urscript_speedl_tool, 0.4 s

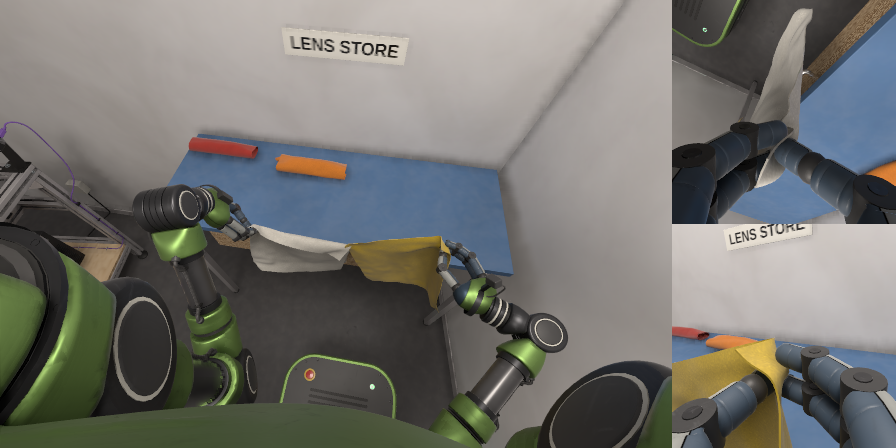R 262 602 292, -34 1 94, 94 0 34, 0, tips 0 -6 146, 12 3 148, -12 1 146. L -214 599 349, 40 91 9, -35 6 93, 0, tips 0 2 142, 12 -7 146, -12 -7 146. Base. Camera 1630, 0 86 51, 100 0 0

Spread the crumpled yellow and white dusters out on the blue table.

speedl(in_tool([0.000, -0.002, -0.001, 0.00, 0.00, 0.00]), a=5) # right
rq_move(254) # right
set_thumb([0.000, 0.000, 0.000]) # right
set_index([0.000, 0.000, 0.000]) # right
set_middle([0.000, 0.000, 0.000]) # right
speedl(in_tool([-0.001, -0.001, -0.001, 0.01, 0.01, 0.00]), a=5) # left
rq_move(255) # left
set_thumb([0.000, 0.000, 0.000]) # left
set_index([0.000, 0.000, 0.000]) # left
set_middle([0.000, 0.000, 0.000]) # left
set_base([0.000, 0.000, 0.000])
